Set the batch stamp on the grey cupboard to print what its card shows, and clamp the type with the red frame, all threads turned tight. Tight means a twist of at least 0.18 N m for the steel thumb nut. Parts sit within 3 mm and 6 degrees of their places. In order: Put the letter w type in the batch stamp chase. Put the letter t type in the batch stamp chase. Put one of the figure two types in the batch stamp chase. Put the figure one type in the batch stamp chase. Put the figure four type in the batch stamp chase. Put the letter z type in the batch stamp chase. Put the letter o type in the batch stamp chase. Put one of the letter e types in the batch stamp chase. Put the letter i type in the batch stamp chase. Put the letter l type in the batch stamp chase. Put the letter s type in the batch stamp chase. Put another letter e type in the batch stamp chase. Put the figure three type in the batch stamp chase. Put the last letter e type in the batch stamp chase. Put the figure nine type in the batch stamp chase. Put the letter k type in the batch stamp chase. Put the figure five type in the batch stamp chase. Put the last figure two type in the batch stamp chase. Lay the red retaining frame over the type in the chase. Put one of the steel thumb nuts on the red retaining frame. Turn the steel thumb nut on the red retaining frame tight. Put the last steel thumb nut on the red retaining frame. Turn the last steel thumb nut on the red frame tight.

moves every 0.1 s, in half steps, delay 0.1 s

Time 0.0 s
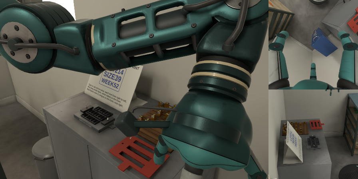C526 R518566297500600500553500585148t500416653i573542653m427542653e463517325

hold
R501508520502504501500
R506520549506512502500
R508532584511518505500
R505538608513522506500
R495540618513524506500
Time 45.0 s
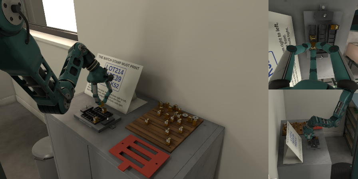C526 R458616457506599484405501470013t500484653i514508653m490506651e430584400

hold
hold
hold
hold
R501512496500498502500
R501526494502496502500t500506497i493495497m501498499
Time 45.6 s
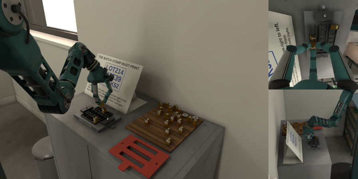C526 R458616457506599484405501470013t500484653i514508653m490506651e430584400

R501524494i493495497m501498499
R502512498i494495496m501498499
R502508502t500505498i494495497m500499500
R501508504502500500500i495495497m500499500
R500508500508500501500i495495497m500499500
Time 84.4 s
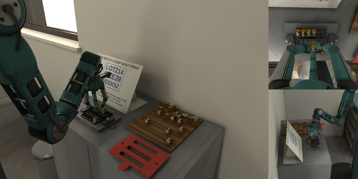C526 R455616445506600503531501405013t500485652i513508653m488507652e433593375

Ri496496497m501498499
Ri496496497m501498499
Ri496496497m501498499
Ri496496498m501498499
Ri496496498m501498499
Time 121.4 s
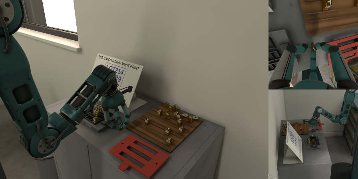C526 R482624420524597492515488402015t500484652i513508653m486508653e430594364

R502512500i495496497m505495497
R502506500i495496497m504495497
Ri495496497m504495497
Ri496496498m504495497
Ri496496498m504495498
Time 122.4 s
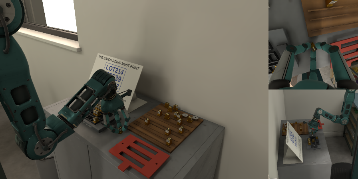C526 R482628420524597492516488402016t500484653i513508653m486508653e429595363

Rt500498500i502501500m498501500
Rt500498500i502501500m498501500
hold
Ri502501500
R498488500
R498468500
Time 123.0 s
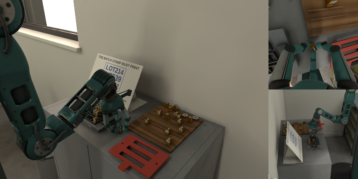C526 R482628420524597492516489402022t500480653i516509653m483510653e429595363

R502462500503500506500
R506472499508500517500
R510486497513500528500
R511496495518502535500
R511504495518502531500
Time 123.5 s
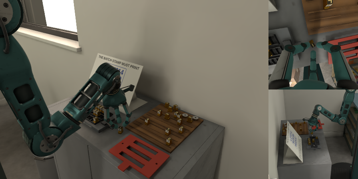C526 R482621420514599498517495401023t500480653i517510653m483510653e434594366

R507508495513502522500
R502508496509500511500
R500504500503500504500
hold
hold
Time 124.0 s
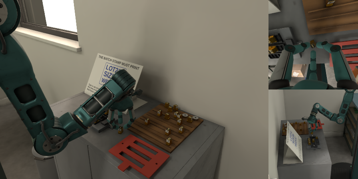C526 R483623419497600508515509402023t500480653i517510653m483510653e437594366

hold
hold
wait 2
R500508500500502500500
R500516500500504500500
R500522500
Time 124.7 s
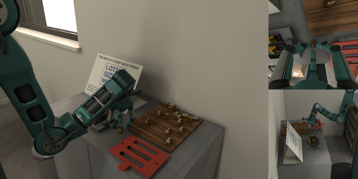C526 R483623420497600508515508402023t500480653i517510653m483510653e437594366

R500520500
R500512500
R500504500
hold
hold
Rt500506500i494497500m505497500
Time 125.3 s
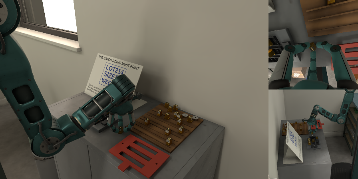C526 R483627420497600508514508401023t500480653i517510653m483510653e435594365

hold
Rt500506500
Rt500502498i497498498m503498498
Rt500506497i495497496m507496496
hold
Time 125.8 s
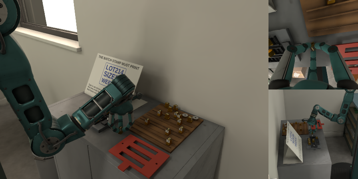C526 R483627420497600508514508401015t500483653i511507652m485509653e435594365

hold
Rt500504498i498499499m506497497
Ri499499500m505497498
hold
hold
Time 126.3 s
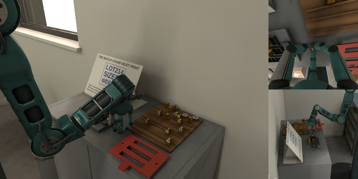C526 R483627420497600508513508401014t500484653i511506651m485508653e435594365

R500488500m505497497
R498474502500502500500
R482458518502508502500
R459448537503516504500
R432448558509528507500
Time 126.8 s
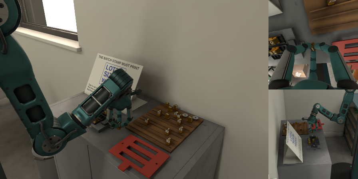C526 R482622421496600509511509401014t500484653i511506652m485509653e436594366

R416458572515538510500t500505498i498499499m506496497
R416474572521536513500i497498499m507496497
R428490561521528513500
R453510538515516508500
R477522519508508503500
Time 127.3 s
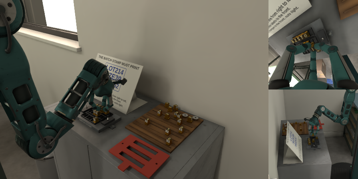C526 R462613439492597524481522404013t500484653i510506652m485508653e429595364

R493520505
Rt500504498i499500499m505497497
R500500500502500500500
hold
R500500500
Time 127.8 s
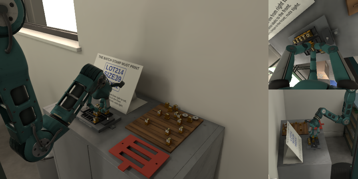C526 R460616440492596527479524405014t500484652i511506652m485509652e427595361

hold
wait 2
R498512502496500498500
R498524504495500495500
R498524502497500496500
R500514500
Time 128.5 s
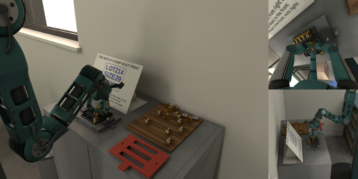C526 R460619441493597525480523405014t500484652i511506652m485509652e426595360

R498508498
R499508496498500500500
R498506500492500497500
R497506506484500496500
R497506510479500493500
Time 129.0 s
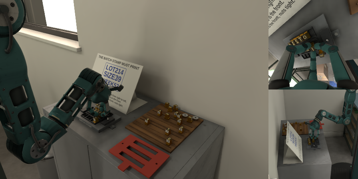C526 R460622440495597522480521404014t500484652i511506652m485508652e426595360

R497504508479500493500
R499502504486500496500
hold
hold
hold
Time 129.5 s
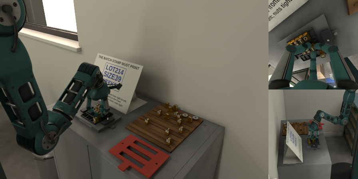C526 R459623442499600509480508402014t500484652i511506652m485508652e429594366

hold
hold
Rt500502499i499500500m503498499
Rt500499500m501500500
Ri501501500m499501500
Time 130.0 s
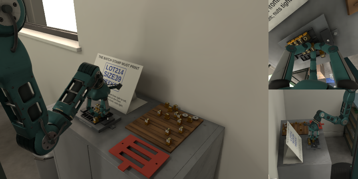C526 R459623441499600509480509402014t500484652i511506652m485509652e429594366

Rt500499500i502501500m498501500
Rt500498500i503502500
Rm498501500
Rm499500500
Ri503502500
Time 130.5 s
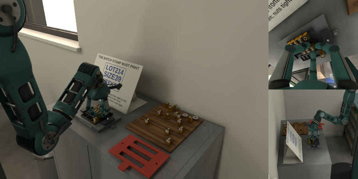C526 R459623441499600509480509402020t500481653i514508652m483510653e429594366

R500490500
R500474500i503502501
R512466500
R534472500498500500500
R569482499496502499500
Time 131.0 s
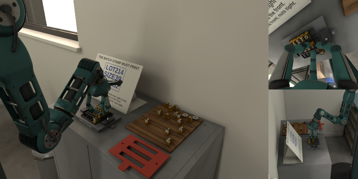C526 R460619441499600509480509402023t500480653i517510652m483510653e430594368

R599488498494504499500
R621492497494506499500
R629494498494506497500
R630498496494506497500
R628498496496506498500
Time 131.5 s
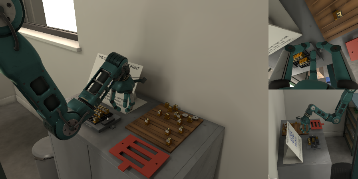C526 R485616441499600505477505403023t500480653i517510653m483510653e443591378

R626498496496508499500
R625498498496508499500
R627500498496510498500
R629502498498510498500
R623504498500508498500
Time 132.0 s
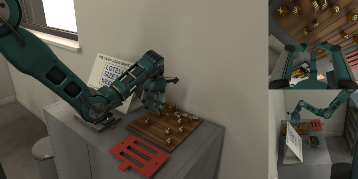C526 R522616440500600500469500405023t500480653i517510653m483510653e463580386

R613506496500508498500
R595510496498506498500
R571512499500504498500
R542516501500502498500
R516520502500502498500
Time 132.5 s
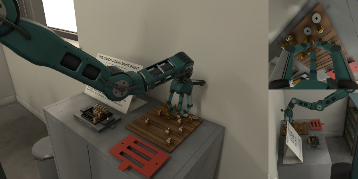C526 R547618439499600500464500407023t500480653i517510653m483510653e482564390

R502516502
R498508502
hold
hold
hold
hold
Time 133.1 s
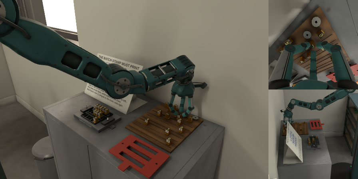C526 R548621439500600500464500407023t500480653i517510653m483510653e483563391

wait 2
R500508500
R500514500
R500518500
R500516500
R500510500
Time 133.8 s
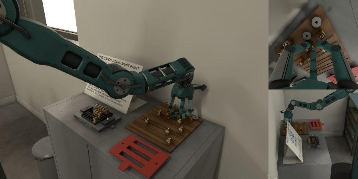C526 R548623439500600500464500407023t500480653i517510653m483510653e483563391

R500504500
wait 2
Rt500503500i497498500m503498500
Rt500506500i495497500m505497500
hold
Rt500501500i495497500m501500500
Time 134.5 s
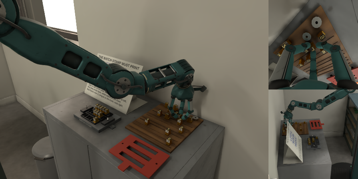C526 R548624439500600500464500407019t500483653i515509653m484509653e484562391

Rt500503498i498499499m504498498
Rt500506497i495497497m508496496
hold
hold
R500470500t500505498i499499499m505497497
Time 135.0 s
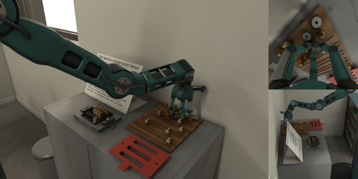C526 R548624439500600500464500407013t500484653i510506652m485508653e484563391

R496444499
R480444501500498500500
R451468502500496500500
R419482506502494498500i498499499m506496498
R394488507502494498500t500506498i497498499
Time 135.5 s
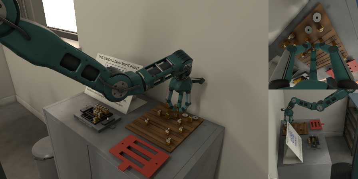C526 R543615439501600500465501406014t500484653i511506651m485509652e480566390

R380490509502492500500m507496497
R376492508504492501500
R378496509504492501500
R378498509506492501500
R378498509506492501500
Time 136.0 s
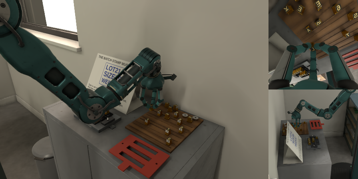C526 R513613441502600504471504404013t500484653i510506652m485508653e460583385

R378500509506492501500
R380502509506492501500
R384504507506494501500
R398506507506494503500
R419510506504496502500
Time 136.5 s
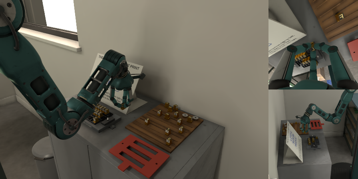C526 R485613443502600509477509403013t500484653i510506652m485508653e441591378

R447516503
R473518503
R490512501i498499499
Rt500505497i499500499m506496497
R500500500502498500500
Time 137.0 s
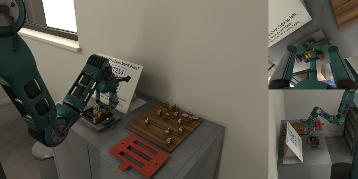C526 R469616445501599511479511403013t500484653i510506652m485508653e434593373

Rt500505498
hold
hold
hold
R500500500503498510500
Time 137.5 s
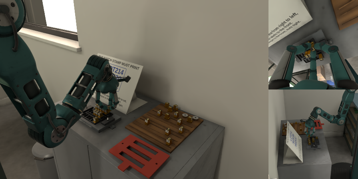C526 R469616445501599512480512403014t500484653i511506651m485508653e434593372

R502502500508496519500
R504514502506498515500
R502528502
R500526502500500502500
R498514500
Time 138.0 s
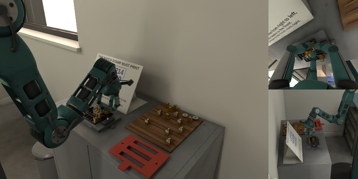C526 R469619445492599515480513403014t500484653i511506651m485508653e435593372

R498508498
R499508496498500498500
R500508500490500497500
R498506504482500496500
R497506508478500495500
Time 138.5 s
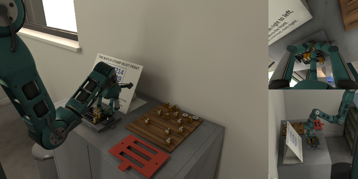C526 R469622445492599513480511403014t500484653i511506651m485508653e435593372

R497504508481500494500
R496502503486500496500
hold
hold
Rt500504498i499500500m505497498
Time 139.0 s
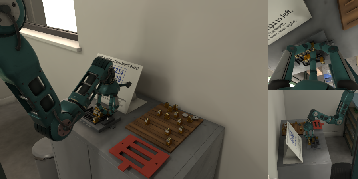C526 R469623446496600499480498402013t500484653i511506651m485508653e437592378

Rt500501499m502499499
Rt500499500i501500500m499500500
Rt500499500i501501500m499501500
Rt500498500i502501500m498501500
Rt500498500i503502500m497502500
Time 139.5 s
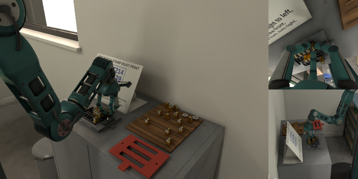C526 R469623446496600499480498402015t500482653i511506651m485509653e437592378

Rt500497500m496502500
Rm495503501
R500498500t500499500m495503501
R500482500m495503502
R504466499m495503502
